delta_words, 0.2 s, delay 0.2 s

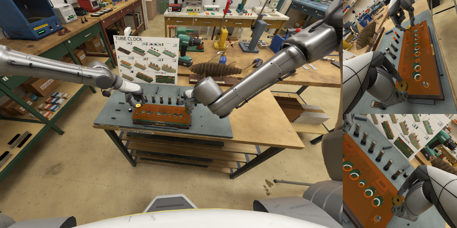R 84 468 426, 1 100 0, -19 0 98, 14, tips 15 30 134, 17 72 135, 7 48 69, -11 46 60. L -179 469 458, -1 100 -1, -93 -1 -37, 13, tips 15 -31 134, 17 -71 135, 7 -49 68, -11 -47 60. Base. Head -4 50. Camera 554, 0 77 64, 100 0 0

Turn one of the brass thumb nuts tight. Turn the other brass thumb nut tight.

R left 1 ccw 26 tipleft 1 open 1t500499500i500501500m500499506r500499506 L right 1 down 1 near 2 ccw 25 open 1t500502500i500500500m499501508r500502506 B500500500
